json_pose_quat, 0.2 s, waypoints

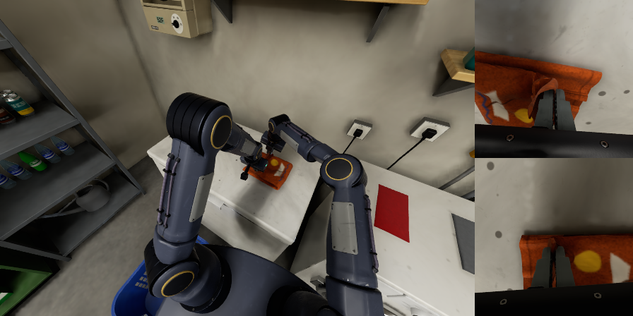R 661 71 63, 22 8 -97, -20 -97 -12, 4. L 530 108 62, 37 -8 -93, 20 98 0, 2. Base. Head 20 49. Camera 48 27 686, 62 23 -75, 34 -94 0
{"right": {"position": [0.661, 0.071, 0.063], "rotation": [0.051, -0.987, 0.107, -0.108], "gripper": 0.004}, "left": {"position": [0.530, 0.108, 0.062], "rotation": [0.191, 0.098, 0.976, -0.021], "gripper": 0.002}, "base": [0.000, 0.000, 0.000], "head": [0.351, 0.849]}

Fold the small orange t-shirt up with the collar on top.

{"right": {"position": [0.663, 0.074, 0.050], "rotation": [0.052, -0.987, 0.107, -0.108], "gripper": 0.000}, "left": {"position": [0.530, 0.111, 0.051], "rotation": [0.187, 0.097, 0.977, -0.023], "gripper": 0.000}}
